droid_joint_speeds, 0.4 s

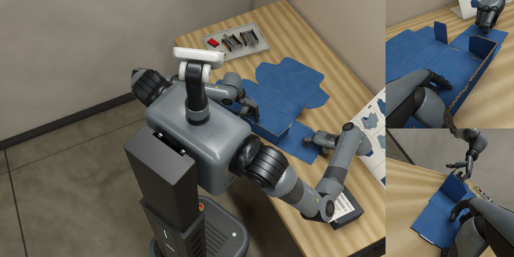R joints 14 36 -13 84 86 -83 -83, 492 -240 807, 0 19 -98, -2 98 19, 31, tips 17 13 109, 27 78 109, 6 44 75, -13 40 67. L joints 20 46 -55 117 42 -63 46, 417 54 832, -41 -16 -90, -86 40 32, 75, tips 16 21 117, 28 -96 126, 6 -44 75, -13 -40 66. Torso joints 726. Base. Camera -396 -409 2219, 39 38 -84, 65 -76 -5

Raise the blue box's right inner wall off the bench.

[-0.01, 0.02, 0.01, 0.08, 0.00, -0.02, 0.07, 0.70, 0.001, 0.002, -0.001, 0.000, 0.000, 0.000, 0.000, 0.000, 0.000, 0.000, 0.000, 0.000, 0.00, 0.00, 0.00, 0.00, 0.00, 0.00, 0.00, 0.38, 0.000, 0.000, 0.000, 0.000, 0.000, 0.000, 0.000, 0.000, 0.000, 0.000, 0.000, 0.000, 0.000, 0.000, 0.000, 0.000]
